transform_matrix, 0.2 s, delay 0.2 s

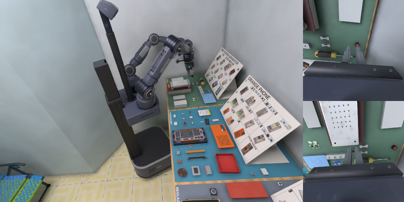R 517 -45 126, 1 0 -100, 41 91 0, 8. L 620 104 122, 0 0 -100, 42 91 0, 14. Base. Camera -142 -1081 766, 21 79 -57, 91 -37 -19
right matrix: -0.910 0.414 0.010 0.517 0.414 0.910 0.000 -0.045 -0.008 0.004 -1.000 0.126; gripper: 0.008
left matrix: -0.908 0.418 -0.002 0.620 0.418 0.908 -0.003 0.104 0.000 -0.003 -1.000 0.122; gripper: 0.014
base: 0.000 0.000 0.000

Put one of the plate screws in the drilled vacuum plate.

right matrix: -0.910 0.415 0.000 0.508 0.415 0.910 0.004 -0.033 0.002 0.004 -1.000 0.112; gripper: 0.000
left matrix: -0.908 0.418 -0.001 0.620 0.418 0.908 -0.003 0.104 0.000 -0.003 -1.000 0.122
